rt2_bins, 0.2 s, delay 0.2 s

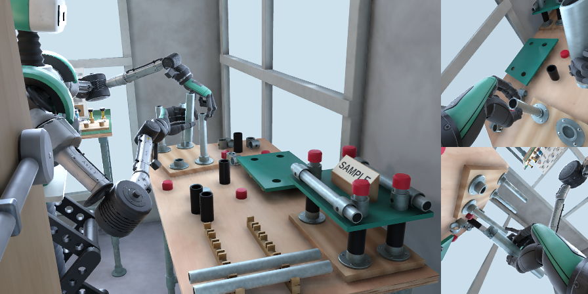R 461 115 213, 96 28 -2, -28 96 -3, 17, tips 16 32 124, 21 64 125, 4 64 125, -12 64 121, -27 60 109. L 535 248 196, -1 1 -100, -90 44 1, 19, tips 16 -31 123, 24 -64 125, 6 -65 125, -9 -40 64, -21 -39 57. Base. Camera 184 -1182 566, 27 91 -32, 96 -29 -3

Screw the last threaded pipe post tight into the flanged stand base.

0 128 128 128 128 128 128 249 128 128 128 128 128 128 128 128 128 128 127 128 128 128 128 129 128 128 128 128 45 197 128 133 129 128 124 129 128 124 129 128 128 128 128 128 128 128 128 128
